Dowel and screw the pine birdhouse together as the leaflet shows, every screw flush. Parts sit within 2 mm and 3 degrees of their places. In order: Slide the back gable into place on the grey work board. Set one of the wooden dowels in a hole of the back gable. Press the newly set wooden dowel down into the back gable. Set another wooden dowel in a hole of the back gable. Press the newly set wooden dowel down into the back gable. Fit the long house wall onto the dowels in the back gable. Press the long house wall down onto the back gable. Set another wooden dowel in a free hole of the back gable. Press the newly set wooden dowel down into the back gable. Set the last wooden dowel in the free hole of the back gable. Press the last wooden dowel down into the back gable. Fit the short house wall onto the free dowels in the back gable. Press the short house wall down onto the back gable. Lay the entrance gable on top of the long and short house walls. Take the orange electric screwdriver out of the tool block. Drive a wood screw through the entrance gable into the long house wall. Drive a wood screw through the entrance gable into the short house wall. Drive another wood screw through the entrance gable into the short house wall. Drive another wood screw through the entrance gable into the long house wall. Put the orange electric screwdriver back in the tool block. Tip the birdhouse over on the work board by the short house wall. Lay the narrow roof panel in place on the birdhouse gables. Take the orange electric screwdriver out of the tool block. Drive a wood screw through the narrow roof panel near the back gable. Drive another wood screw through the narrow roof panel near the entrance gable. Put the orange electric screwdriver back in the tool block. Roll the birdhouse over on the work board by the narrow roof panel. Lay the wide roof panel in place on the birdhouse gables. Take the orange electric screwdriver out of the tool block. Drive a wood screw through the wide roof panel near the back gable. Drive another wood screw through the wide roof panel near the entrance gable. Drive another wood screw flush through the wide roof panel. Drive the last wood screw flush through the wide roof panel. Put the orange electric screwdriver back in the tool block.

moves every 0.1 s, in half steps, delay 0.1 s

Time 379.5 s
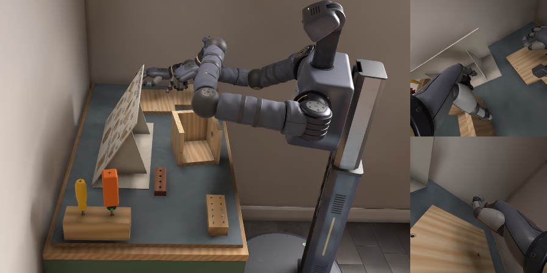C534 R457757719449586501414449503000t553589571i521593626m504593625r487594621l471589609e580742734 L501722660498599513599500516071t515512623i516395624m506457574r490460567l479461560e519687578

R481500462500494500500 L498500496500498500500 B501500486
R483500465500494500500 L498500496 B501500487
R485500467500494500500 L500500497 B501500488
R485498469500494500500 L501500496 B500500489
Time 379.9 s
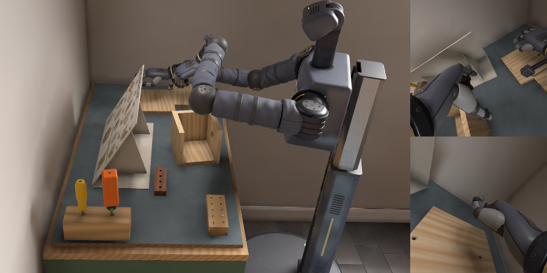C534 R457757718449586501414449502000t553589571i521593626m504593625r487594621l471589609e580742732 L501722665499599513599500512071t515512623i516395624m506457574r490460567l479461560e517687582

R485498469 L499500494 B500500490
R487500473500496500500 L499498494500498500500 B501500491
R488500476500496500500 L499498494 B501500493
R490500480500496500500 L498500496 B500500494
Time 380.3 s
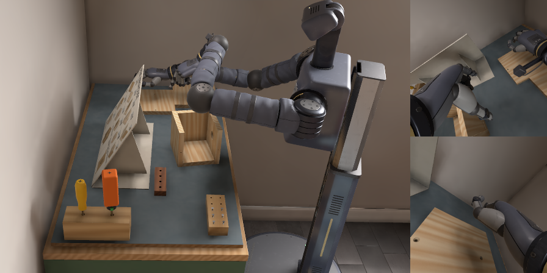C534 R456757717449586501414449501000t554589571i521593626m504593625r487594621l471589609e579742731 L502721667499599513599500511071t515512623i516395624m506457574r490460567l479461560e516688584

R491500481 L497500493 B500500495
R495498484499498502500 L499500494500498500500 B500500496
R495498486500498500500 L499500494
R494500491500498500500 L499500494
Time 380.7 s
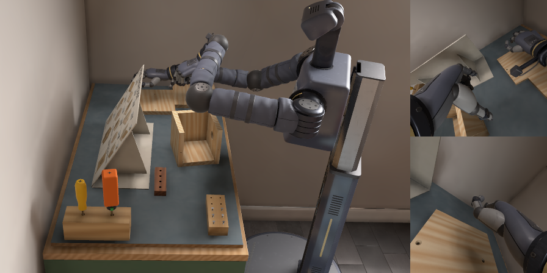C534 R456756716449586500414448501000t554589571i521593626m504593625r487594621l471589609e579742730 L502722667499599513599500510071t515512623i516395624m506457574r490460567l479461560e515688585

R496500492500498500500 L499500494
R497500493 L498500496
R500500497
hold
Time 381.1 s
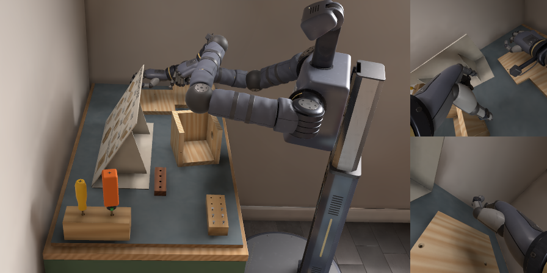C534 R455756714449586500414449500000t553589571i521593626m504593625r487594621l471589609e578742729 L502722666499599513599500510071t515512623i516395624m506457574r490460567l479461560e515688584

hold
hold
hold
hold
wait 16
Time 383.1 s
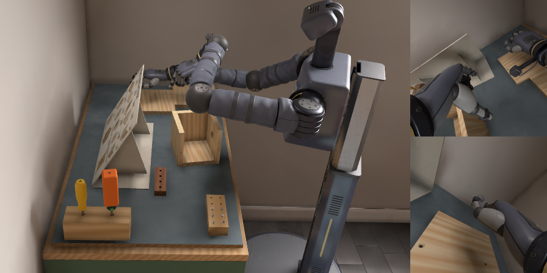C534 R455757714449586500414449500000t553589571i521593626m504593625r487594621l471589609e578742729 L502722666499599513599500510071t515512623i516395624m506457574r490460567l479461560e515688584

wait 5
R503500510499498494500 L490512507e500494503
R506502522499496487500 L478526514e502486504
R508500530499496484500 L468540521e502500511
R508502533498496482500 L461548526
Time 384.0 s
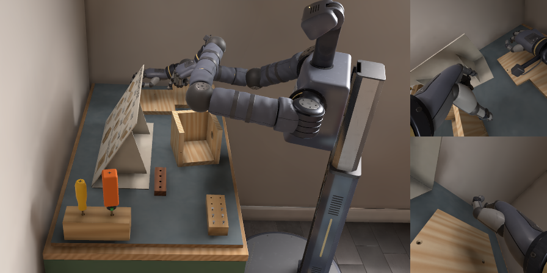C534 R455757716453588499412453499000t553589571i521593626m504593625r487594621l471589609e577739731 L499724668499599513599500510071t515512623i516396624m506457574r490460567l479461560e515686584

R508502540498496479500 L454554529
R512504545499494474500 L453560530502498501500
R513504547497492473500 L451562531
R512504548497492473500 L449562532
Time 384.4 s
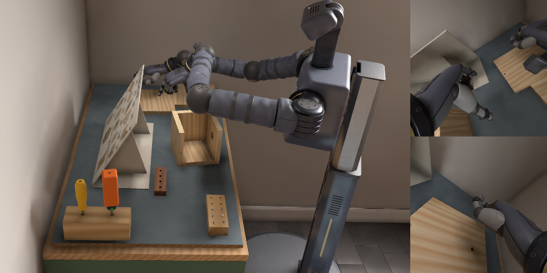C534 R458758725468595497405468496000t554589571i521593626m504593625r487594621l471589609e575732735 L490736674499599513599500511071t515512623i516396624m506457574r490460567l479461560e515692589

R510504547499494474500 L449562532
R510502544499494474500 L452560532
R510502537499494477500 L456554530
R509500531498496482500 L461548526502498501500
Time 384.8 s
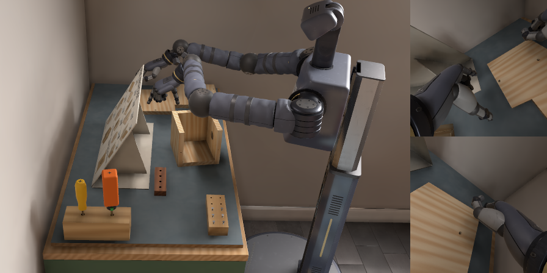C534 R461759735488599494401487491000t554589571i521593626m504593625r487594621l471589609e569724735 L479750682499599513599500511071t515512623i516396624m506457574r490460567l479461560e518700598

R507502527499496484500 L468540521
R506502522499496487500 L477530515
R503500512 L487516508
hold
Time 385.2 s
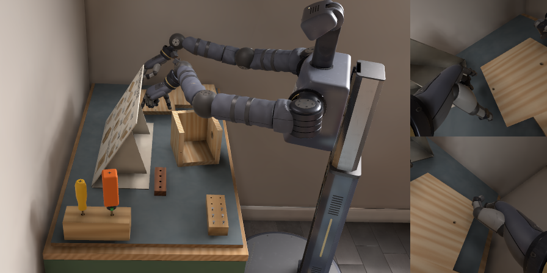C534 R464760741500600492401499488000t553589571i521593626m504593625r487594621l471589609e564717732 L471759687499599514599500512071t515512623i516396624m506457574r490460567l479461560e521705605

hold
hold
hold
hold
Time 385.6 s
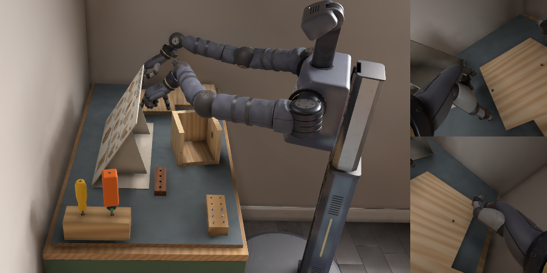C534 R464760742501600492401500488000t554589571i521593626m504593625r487594621l471589609e563716732 L471760687498599514599500512071t515512623i516396624m506457574r490460567l479461560e521705606

R502500501
hold
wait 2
Rt501499501
Rt511492509i499503500m500489498r500496500l500499500
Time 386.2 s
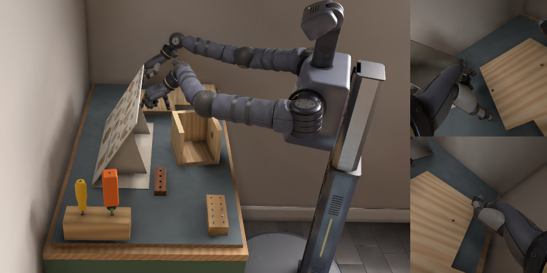C534 R464760742501600492401500488000t554589571i521593626m504593625r487594621l471589609e564716732 L471760687498599514599500512071t515512623i516396624m506457574r490460567l479461560e521705606

Rt519467531i497507500m500468487r500474495l501486502
Rt502437547i495511499m502454464r502451473l505462492
Rt461414544i495509498m502463457r503452456l508451469
Rt451428524m502481467r503473452l506466453
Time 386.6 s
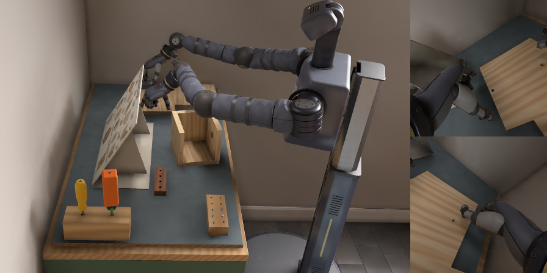C534 R464760742501600492401500488015t568548610i517602625m505553602r487556607l474562608e564716732 L471760687498599514599500512071t515512623i516396624m506457574r490460567l479461560e521705606

Rt456455505l503487461
Rm500498493
Rt490493498m500500495l500501493
Rr500500498
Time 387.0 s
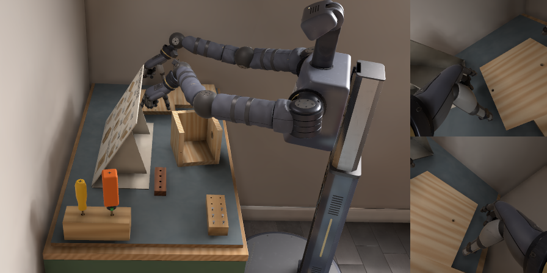C534 R464760742501600492401500488070t518489623i515606624m506543577r490540567l478538563e564716732 L471760687498599514599500512071t515512623i516396624m506457574r490460567l479461560e521705606

Rr500500499l500501497
hold
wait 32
R502516501 L500516500
R502532501 L500532500
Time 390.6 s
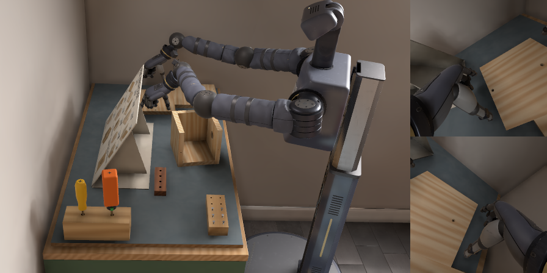C534 R464760742501600492401500488072t515488623i515606624m506543575r490540566l478539560e564717732 L471760687498599514599500512071t515512623i516396624m506457574r490460567l479461560e522706606

R500538500 L500538500
R500532497 L500532500
R502520494497500498500 L501518506
R501506491493500500500 L500504510
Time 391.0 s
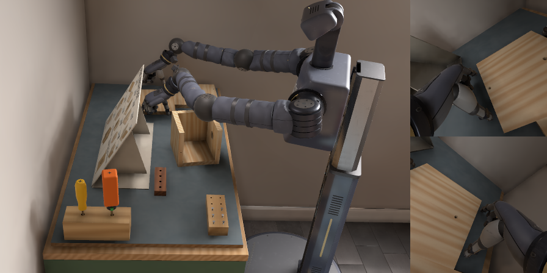C534 R464767742501600492401500488072t515488623i515606624m506543575r490540566l478539560e563719730 L471767687498599514599500512071t515512623i516396624m506457574r490460567l479461560e522709606

R500498490490500500500 L499500512
R503500490491500499500 L499500512
R502498487 L499500514
R503500482 L499498514
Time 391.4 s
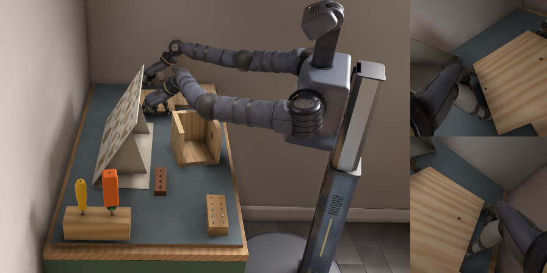C534 R464768740502599486401500488072t514488623i515606624m506543575r490540566l478539560e563719729 L471768689498599514599500512071t514512623i515396624m506457574r490460567l479461560e524710610

Ri502500500 L501498513t503500501
Rt505500500
R500500490i505499501 Lt507499501i503498500
Rt507499500i506499501 Lt508499501i504497500
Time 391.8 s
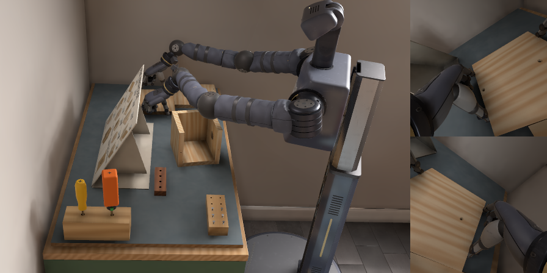C534 R465768739502599486401500489071t511488623i511606623m506543575r490540566l478539560e564720730 L470768690498599513599500513071t510513622i513396624m506457574r490460567l479461560e525710612

Rt508499500i507499501 Lt509499501
R498496489 L503494507t511499501i505498500
R498480489t509499500i508499501 L504478508t511499501
R501462488t509498500i507498501 L504460508t511499501i505497500
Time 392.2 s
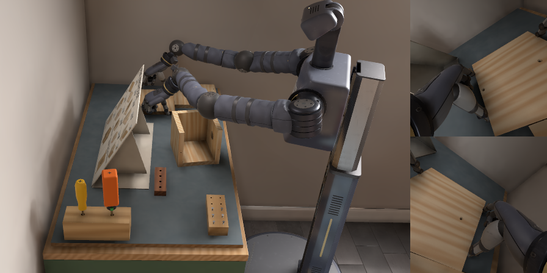C534 R465768739502599486401500489071t512489623i513606623m506543575r490540566l478539560e564720730 L470768690499599513599500513071t511512623i513395624m506457574r490460567l479461560e525710612

R509450484t509498500i507498501 L514448505t512500501i505498500e490468493
R521446478t509498500i507497502 L526444502t513500501i506498500
R539448469t509499500i507496502e543508543 L543446492t514499501
R553456464t510499500i507494503 L554452487
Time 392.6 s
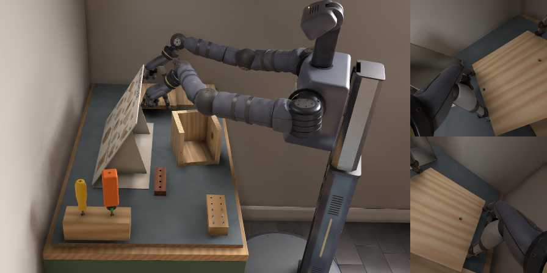C534 R467758739502599486401500489071t513488623i514606623m506543575r490540566l478539560e567719734 L472759689498599513599500512071t512512623i514395624m506457574r490460567l479461560e523704608

R551466463i507493503 L551462488t514500501
R538474468i507492503 L541470495
R520486475t510500500i507491503 L522482501t515499501
Li505497500
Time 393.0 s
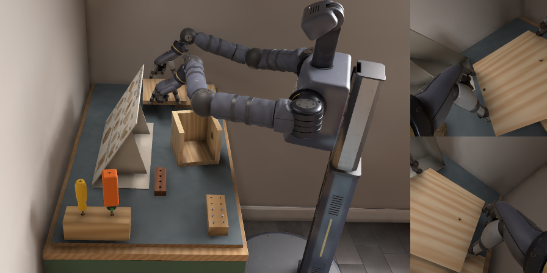C534 R477751735501599487401500489072t514487622i515603624m506543575r490540566l478539560e577721743 L482751685498599513599500512072t512513623i515395624m506457574r490460567l479461560e519701601

Ri507492503 Lt515498501
Rt510502500i507492502 Lt516498501
Rt509503500i506491502 Lt517498501
Lt517497501
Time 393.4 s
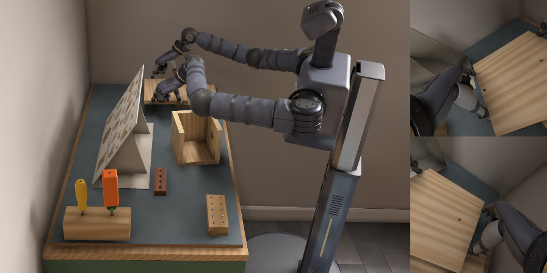C534 R477750735501599486401500489071t515486622i515601625m506543575r490540566l478539560e578722743 L483751685499599513599500512072t513513622i515395624m506457574r490460567l479461560e519701600

Rt508503501 Lt517497501
Rt504504501
Rt503505501i507492502 Lt517496501
Li505496499
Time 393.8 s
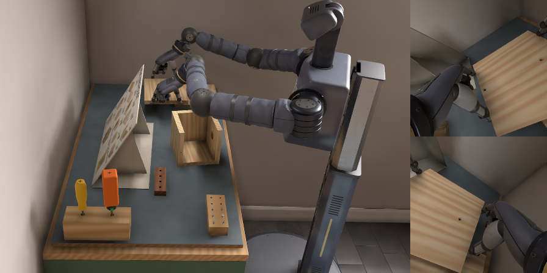C534 R477750735501599486401500489069t513487622i515599625m506543575r490540566l478539560e578722743 L483751685499599513599500512072t515514623i515395624m506457574r490460567l479461560e519701600

Rt507503501
Rt505502501
Rt507502501
Rt506502501 Lt514496501
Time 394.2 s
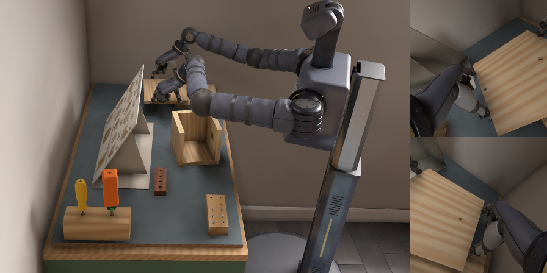C534 R477750735501599486401500490066t511490622i515599625m506543575r490540566l478539560e577721743 L483751685499599513599500512072t516513623i516394624m506457574r490460567l479461560e519701600

Rt508501500
Rt509501500
Rt508500500 Lt514496501
Lt514496501i504498500
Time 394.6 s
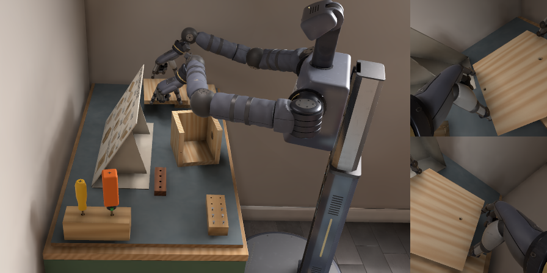C534 R477750735501599486401500490065t512491622i515599625m506543575r490540566l478539560e577721743 L483751685499599513599500512072t516512623i516394623m506457574r490460567l479461560e519701600

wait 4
Li504499500
hold
Lt514496501
hold
hold
R508480471 L507476500
R517460460498498499500 L512456487503502500500t514497501i504499500
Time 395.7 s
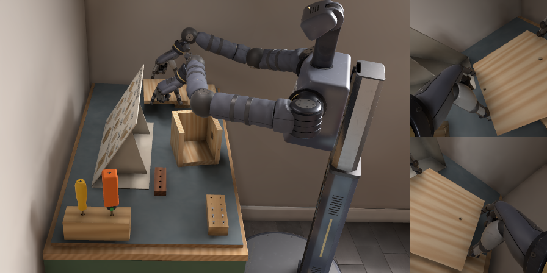C534 R477750734502599486401500490065t512491622i515599625m506543575r490540566l478539560e577721743 L483751684499599513599500512071t515512623i515394623m506457574r490460567l479461560e519701600

R524442450498500499500 L518438476503504500500e488464469
R529432442497500500500 L521428468502506501500
R534428436497502500500i507493502 L523424462502506501500i504500500
R538432431498502499500 L526430457503506500500
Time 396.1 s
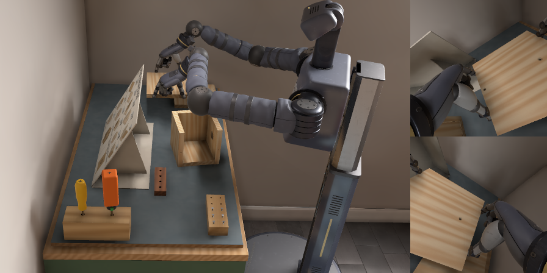C534 R482737727501599486400500493065t512491622i516599625m506543575r490540566l478539560e579719745 L487738677499599513600500508072t515512623i515394623m506457574r490460567l479461560e516695593

R542442424498502499500t507501500 L528438448503508500500
R547452415498504499500i506493502 L531448441502510501500
R552462411498506499500 L533460437502512501500i505500500
R554474408498508499500t507501501 L535472434500512500500i505502501e500486428
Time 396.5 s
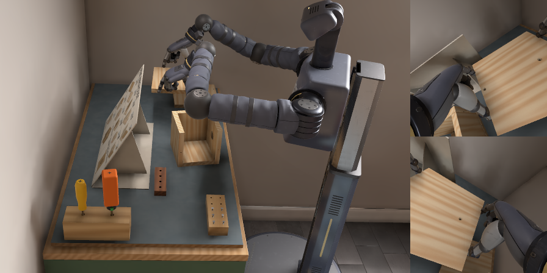C534 R491726713500599486400500500064t512491622i516598625m506543575r490540566l478539560e580717747 L492726663500599513600500502071t515512623i515394623m506457574r490460567l479461560e514690579

R554484408498508499500i506493502 L535480434501512498500t515496501i505503502e504488426
R552488411498506499500 L533484437501512498500i505505502
R545490424498504499500 L528488448500510500500i505506502
R533492440497502500500t508500500 L520490465502506501500i505507502
